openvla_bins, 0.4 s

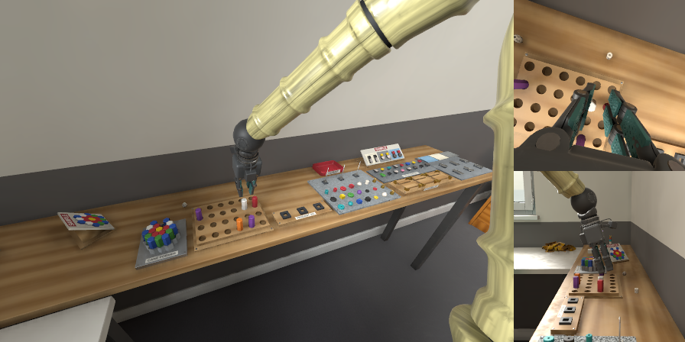R -42 58 684, -10 66 74, 95 -17 28, 26. Camera 511, 0 -85 -53

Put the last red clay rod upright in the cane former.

149 125 137 128 128 128 60
